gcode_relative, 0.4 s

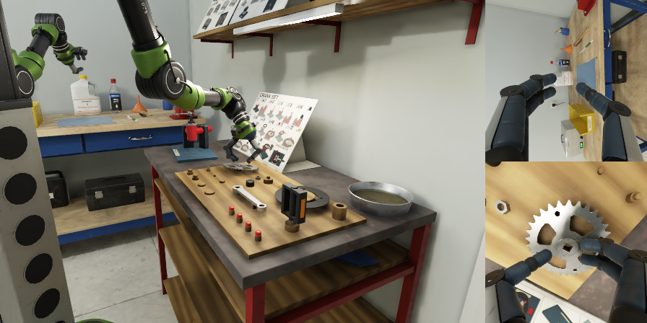R 497 -382 891, -16 3 -99, 9 100 1, 38, tips 0 -28 130, 12 27 130, -12 26 130. L 610 413 1241, 90 33 -30, -29 -10 -95, 30, tips 0 24 145, 12 -23 146, -12 -23 146. Base. Camera -504 -705 1223, 91 29 -30, 31 -95 1

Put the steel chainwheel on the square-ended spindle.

T1 G91 G1 X0.4 Y2.1 Z-3.9
T2 G91 G1 X0.0 Y0.0 Z0.0 A0.0 B0.0 C0.0 S30.2
